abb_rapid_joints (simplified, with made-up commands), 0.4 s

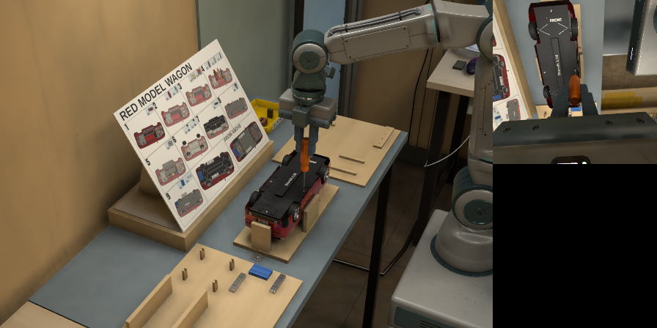R joints -11 -1 10 107 0 74 110, 413 138 219, 1 -1 -100, -100 -2 -1, 17. Torso joints 369. Camera -48 1219 983, 40 -72 -57, -88 -48 -2
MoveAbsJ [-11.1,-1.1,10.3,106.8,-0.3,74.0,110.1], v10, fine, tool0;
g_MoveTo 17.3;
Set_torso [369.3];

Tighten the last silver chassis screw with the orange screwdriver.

MoveAbsJ [-10.4,-1.2,10.6,106.5,0.2,74.1,153.9], v10, fine, tool0;
g_MoveTo 0.2;
